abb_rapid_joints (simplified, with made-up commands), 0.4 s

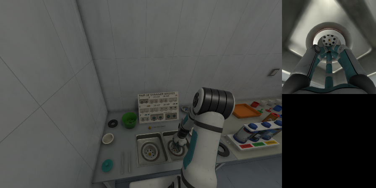R joints 29 31 129 0 20 -18, 403 -188 815, 0 0 -100, 98 -20 -1, 10, tips 0 -12 147, 13 -4 147, 8 11 147, -7 10 147, -14 -5 147. Torso joints 684. Base. Camera 30 174 1649, 81 -10 -57, -13 -99 0
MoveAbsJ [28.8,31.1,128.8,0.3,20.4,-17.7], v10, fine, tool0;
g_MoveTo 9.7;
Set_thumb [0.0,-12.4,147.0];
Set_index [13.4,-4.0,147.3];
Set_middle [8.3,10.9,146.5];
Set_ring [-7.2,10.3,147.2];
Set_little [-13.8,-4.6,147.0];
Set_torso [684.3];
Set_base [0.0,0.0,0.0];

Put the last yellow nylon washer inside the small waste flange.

MoveAbsJ [28.7,32.8,128.4,0.0,18.8,-17.3], v30, fine, tool0;
g_MoveTo 0.0;
Set_thumb [0.0,-10.6,146.6];
Set_index [9.6,-3.0,145.5];
Set_middle [6.1,8.1,144.9];
Set_ring [-4.7,7.0,145.2];
Set_little [-9.9,-3.3,145.1];
